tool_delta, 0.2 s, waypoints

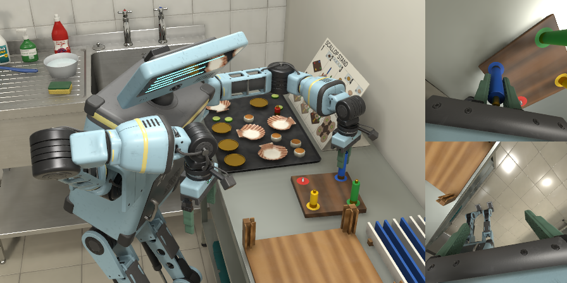R -42 902 1047, 0 100 0, -41 0 -91, 110. L 420 1104 1533, 0 100 0, -67 0 -75, 23. Base. Camera 2092, -1 55 83, 100 1 0

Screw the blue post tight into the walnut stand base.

R500500500 L500500500500501500515 B500500500
